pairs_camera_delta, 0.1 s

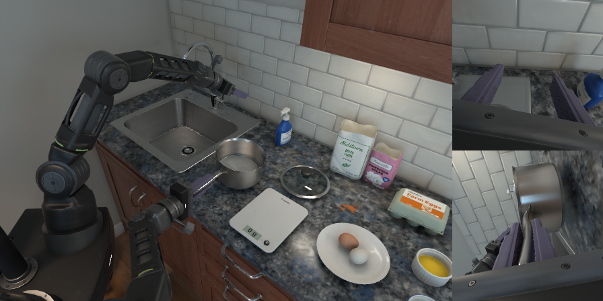R -57 96 951, 60 -40 69, -7 83 55, 16. L 51 -248 1254, 61 9 78, 62 55 -56, 70. Camera 1687, -1 -79 -61

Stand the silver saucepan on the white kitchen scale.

R: position x=+23 y=+23 z=-41 rotation rx=+2.5 ry=+4.1 rz=+0.4 grip=-16 | L: position x=+22 y=+32 z=-41 rotation rx=-2.0 ry=+3.8 rz=+5.9 grip=+2
